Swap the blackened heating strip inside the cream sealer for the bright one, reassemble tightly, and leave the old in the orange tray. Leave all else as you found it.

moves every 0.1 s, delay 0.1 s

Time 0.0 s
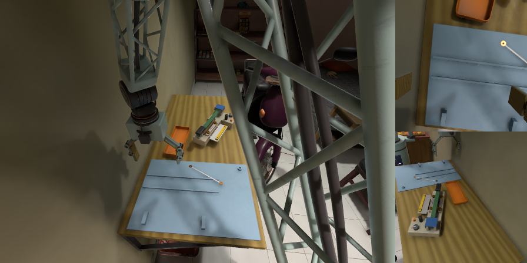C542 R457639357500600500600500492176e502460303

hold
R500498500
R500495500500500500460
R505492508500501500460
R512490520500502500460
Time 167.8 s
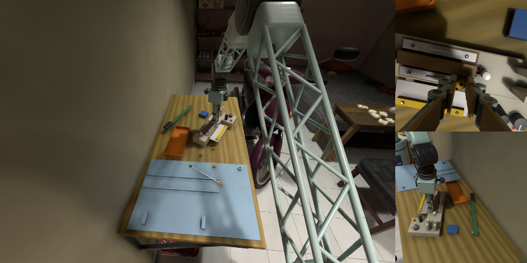C542 R531664461500600500536500593019e541505370

R500500500500458500500
R500500500500459500500
R501500500500459500500
R501500500500459500500
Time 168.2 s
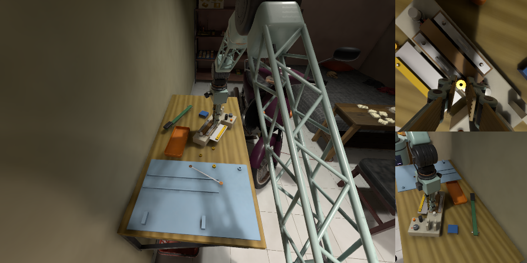C542 R531664461500600500475500597019e541505370

R500500500500459500500
R500500500500459500500
R500500500501458500500
R500500500501458500510
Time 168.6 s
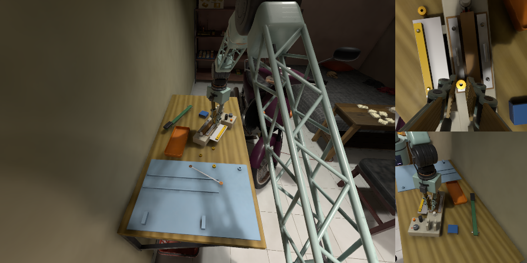C542 R531664461500600500424500565019e541505370

R500500500500470500507
R500500500500487500500
R500500500500497500500
hold
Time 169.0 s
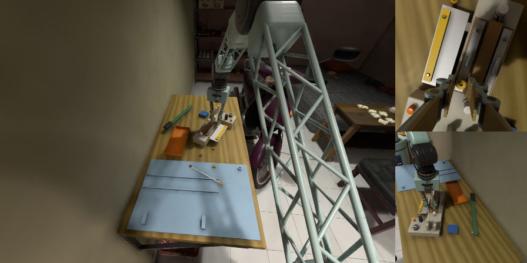C542 R531664461500600500406500534027e541505370

hold
hold
R500499500500503500500
R500500500500517500500
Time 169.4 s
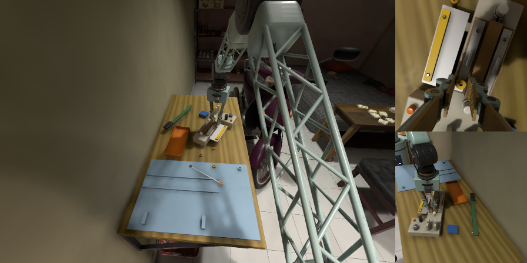C542 R531664461500600500406500534027e541505370

R500500500500533500500
R500500500500541500500
R500500500500542500500
R500500500500541500500
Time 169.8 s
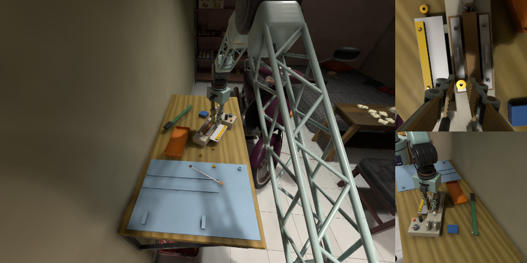C542 R531664461500600500432500574027e541505370

R500500500500541500500
R500500500500541500500
R500500500500541500500
R500500500500542500500
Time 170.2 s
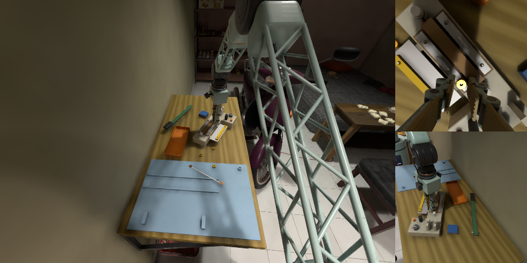C542 R531664461500600500487500599027e541505370

R500500500500542500500
R500500500500541500500
R500500500500541500500
R500500500500541500500
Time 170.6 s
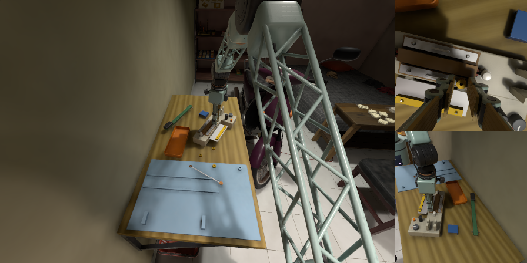C542 R531664461500600500548500588027e541505370

R500500500500541500500
R500501500500541500500
R500500500500541501500
R500500500500542501500
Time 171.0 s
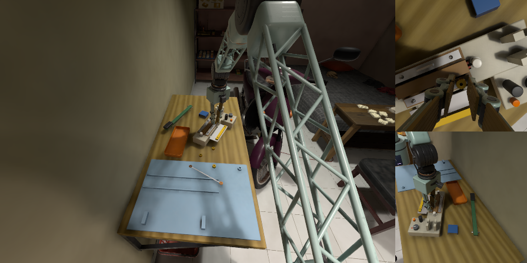C542 R531664461500600500590500544027e541505370

R500500500500542500500
R500500500500541500500
R500500500500541500500
R500500500500541500500
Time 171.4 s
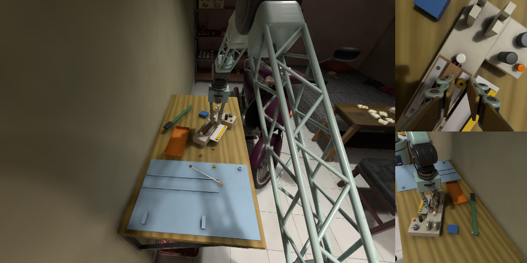C542 R531664461500600500599500484027e541505370

R500500500500541500500
R500500500500541500500
R500500500500541500500
R500500500500542500500
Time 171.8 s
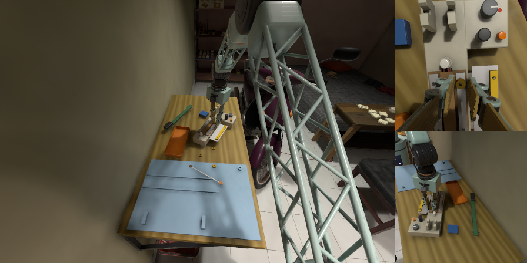C542 R531664461500600500571500429027e541505370

R500500500500541500500
R500500500500541500500
R500500500500541500500
R500500500500541500500
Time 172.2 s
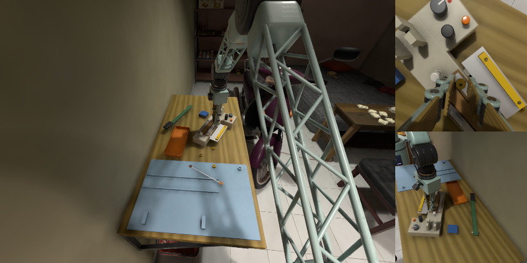C542 R531664461500600500516500401027e541505370

R500500500500541501500
R500500501500541501500
R500500500500542500500
R500500500500542500500
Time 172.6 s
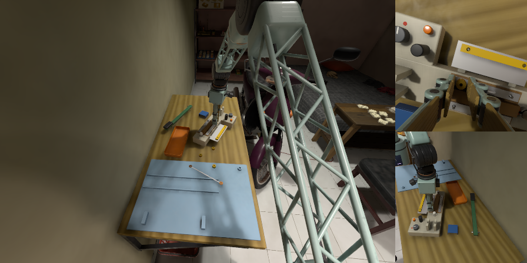C542 R531664461500600500456500410027e541505370

R500500500500541500500
R500500500500536500485
R499500500500521500500
hold
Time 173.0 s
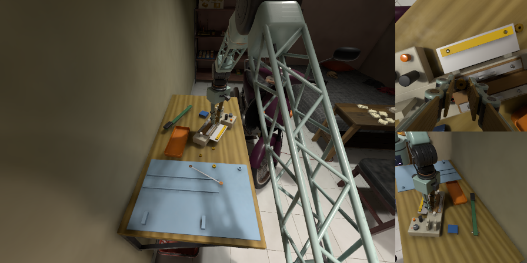C542 R531664461500600500415500447026e541505370

hold
R500500500
hold
R500500500500494500500
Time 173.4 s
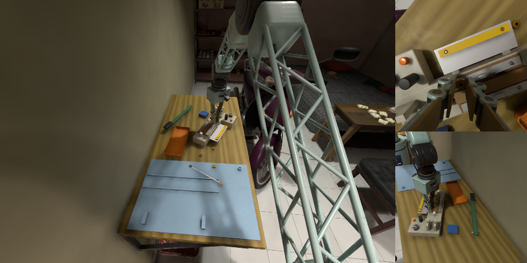C542 R531664461500600500414500448020e541505370

R500500500500479500500
R500500500500465500500
R500500500500460500500
R500500500500459500500
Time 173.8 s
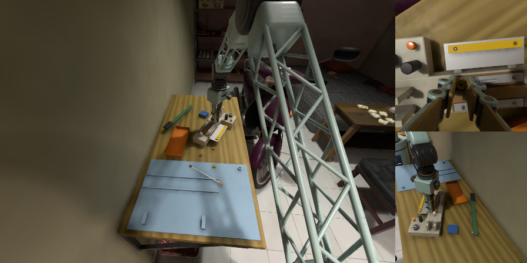C542 R531664461500600500438500421020e541505370

R500500500500458500500
R500500500500459500500
R500500500500459500500
R500500500500458500500
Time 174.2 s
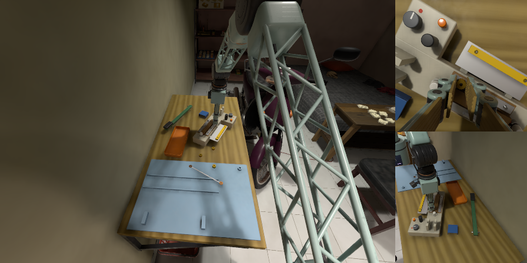C542 R531664461500600500495500400020e541505370

R500500500500459500500
R500500500500459500500
R500500500500459500500
R500500500500458500500
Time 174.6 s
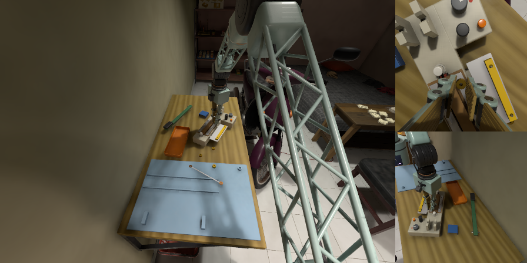C542 R531664461500600500554500416020e541505370

R500500500500458500500
R500500500500459500500
R500500500500459500500
R500500500501459500500
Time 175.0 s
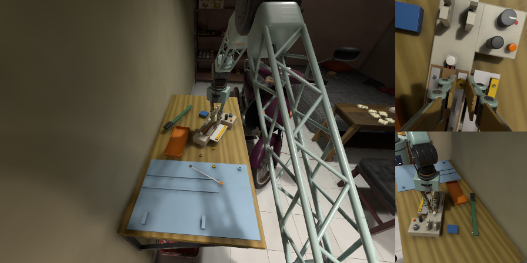C542 R531664461500600500593500463020e541505370

R500500500500459500500
R500500500500459500500
R500500500500458500500
R500500500500458500500
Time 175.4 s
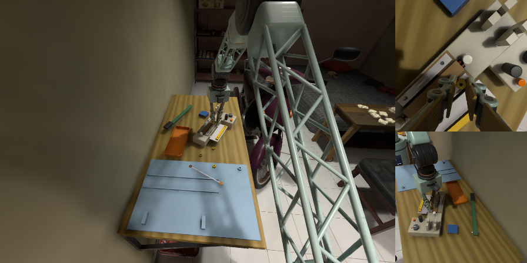C542 R531664461500600500597500524020e541505370

R500500500500459500500
R500500500500459500500
R500500500500459500500
R500500500500459500500
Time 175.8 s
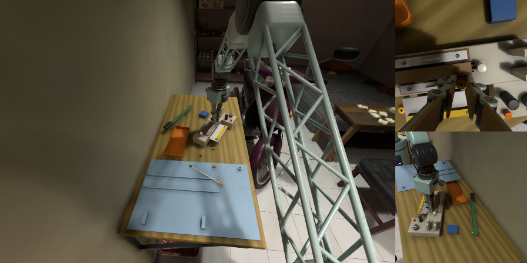C542 R531664461500600500565500576020e541505370

R500500500500459500500
R500500500500458500500
R500500500500458500500
R500500500501459500500
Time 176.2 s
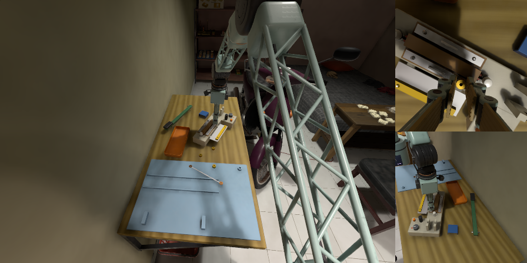C542 R531664461500600500509500600020e541505370

R500500500500459500500
R500500500500459500500
R500500500500459500500
R500500500500459500500
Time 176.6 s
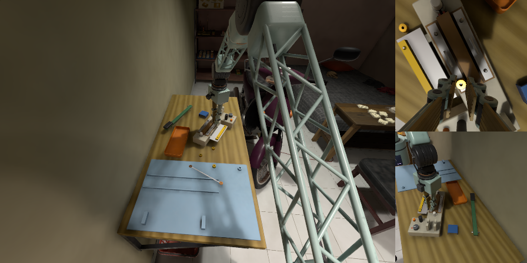C542 R531664461500600500450500586020e541505370

R500500500500458500500
R500500500501459500500
R500500500500467500510
R500500500500482500507
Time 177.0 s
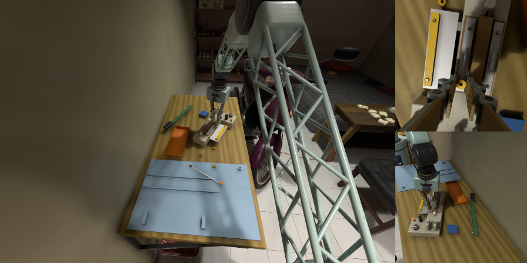C542 R531664461500600500409500542020e541505370

hold
hold
R500500500500509500500
R500500500500525500500
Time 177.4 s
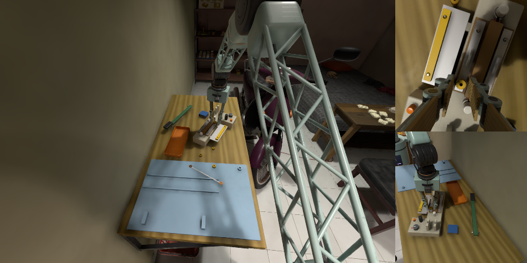C542 R531664461500600500406500534030e541505370

R500500500500537500500
R500500500500541500500
R500500500500541500500
R500500500500542500500
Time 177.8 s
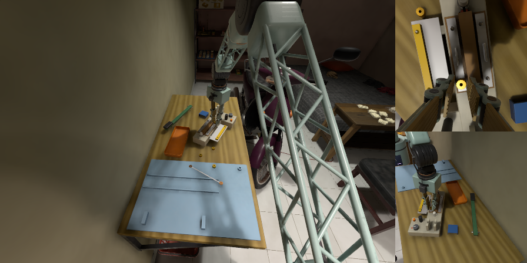C542 R531664461500600500437500578027e541505370

R500500500500541500500
R500500500500541500500
R500500500500541500500
R500500500500541500500
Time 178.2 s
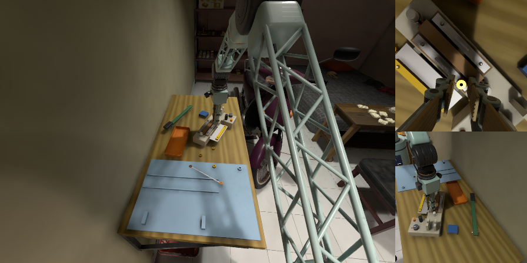C542 R531664461500600500494500600027e541505370

R500500500500541500500
R500500500500542500500
R500500500500542500500
R500500500500541500500
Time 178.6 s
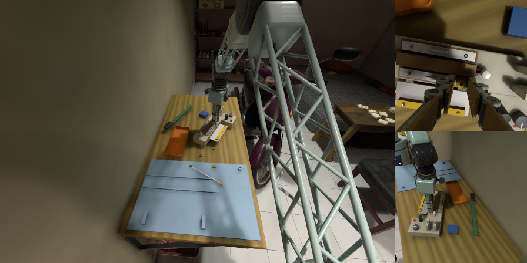C542 R531664461500600500553500585027e541505370

R500500500500541500500
R500500500500541500500
R500500500500541500500
R500500500500541500500
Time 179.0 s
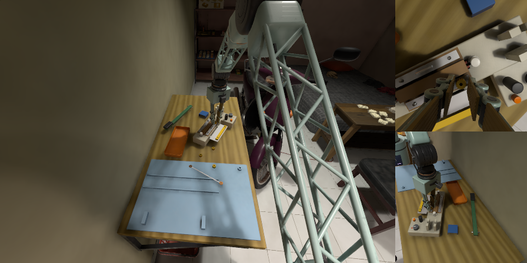C542 R531664461500600500592500538027e541505370

R500500500500541500500
R500500500500541500500
R500500500500542500500
R500500500500542500500
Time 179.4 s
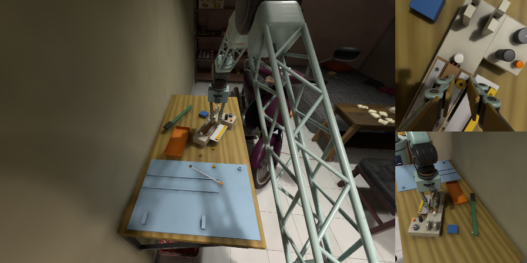C542 R531664461500600500597500478027e541505370

R500500500500541501500
R500500500500541501500
R500500500500541500500
R499500500500541500500
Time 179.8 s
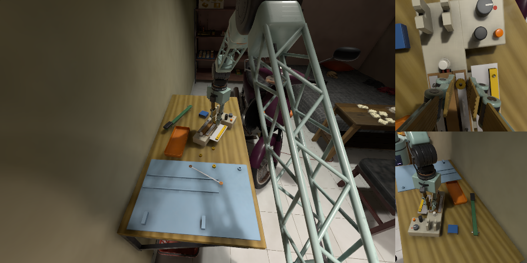C542 R531664461500600500566500425027e541505370

R500500500500541500500
R500500500500541500500
R500500500500541500500
R500500500500542500500
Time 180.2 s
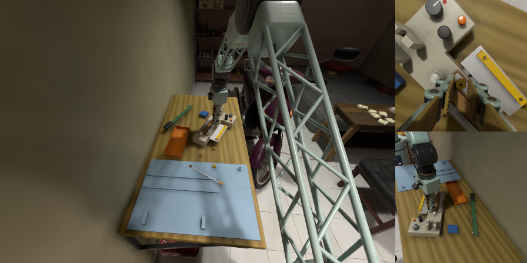C542 R531664461500600500511500401027e541505370

R500500500500542500500
R500500500500541500500
R500500500500541500500
R500500500500541500500
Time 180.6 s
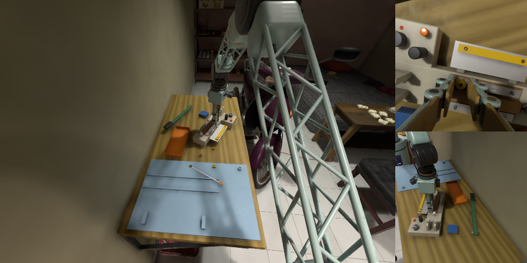C542 R531664461500600500451500413027e541505370

R500500500500541500473
R500501500500531500500
R500500500500514500500
hold
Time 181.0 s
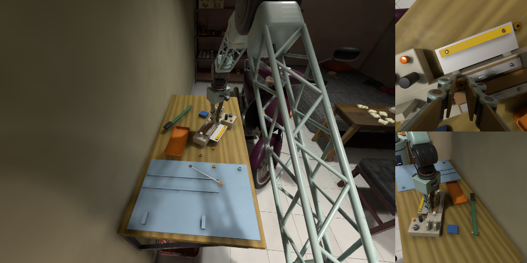C542 R531664461500600500414500448020e541505370

hold
hold
R500500500500482500500
R500500500500465500500
R500500500500459500500
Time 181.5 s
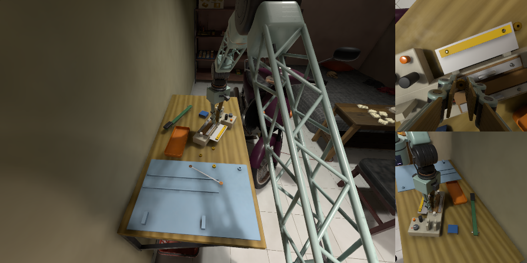C542 R531664461500600500420500440019e541505370

R500500500500459500500
R500500500500459500500
R500500500500459500500
R500500500500459500500
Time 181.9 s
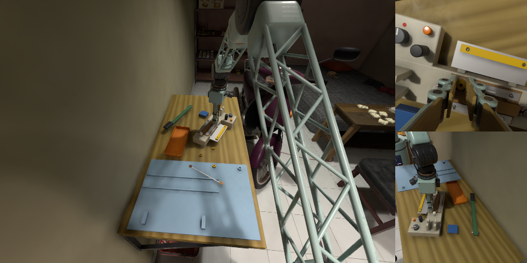C542 R531664461500600500469500405019e541505370

R500500500500458500500
R500500500500458500500
R500500500500459500500
R500500500500459500500
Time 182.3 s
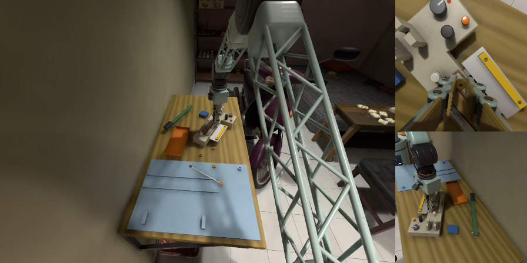C542 R531664461500600500531500405019e541505370

R500500500500459500500
R500500499500459500500
R500500499500459500500
R500500499500459500500
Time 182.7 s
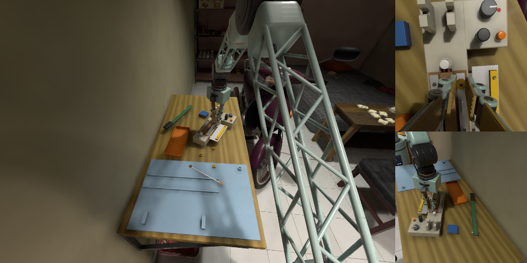C542 R531664461500600500580500440019e541505370

R500500499500458500500
R500500499500458500500
R500500499500459500500
R500500499500459500500
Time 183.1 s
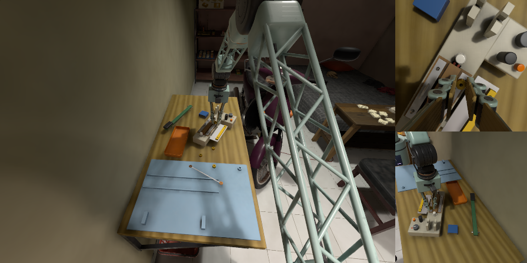C542 R531664461500600500600500498019e541505370

R500500499500459499500
R500500499500458499500
R500500499500458500500
R500500499500459500500
